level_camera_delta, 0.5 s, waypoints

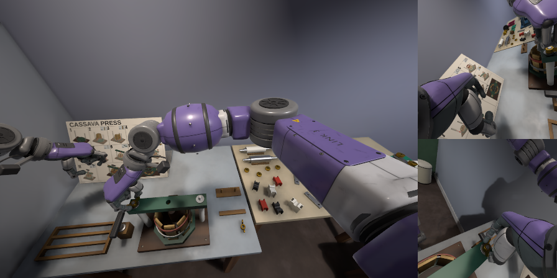R -221 407 187, 0 100 0, -81 0 -59, 5, tips -3 32 122, 19 60 125, 7 44 71, -10 41 63. L -412 404 306, 0 100 0, -68 0 -73, 21, tips 17 -22 106, 17 -72 108, 6 -44 74, -10 -40 66. Base. Camera 607, 0 65 76, 100 0 0

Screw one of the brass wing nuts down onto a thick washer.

R498500505500510501499t518501503i498503501m500500501r500499501 L501500501500500500501m500500499r500500499 B500500500
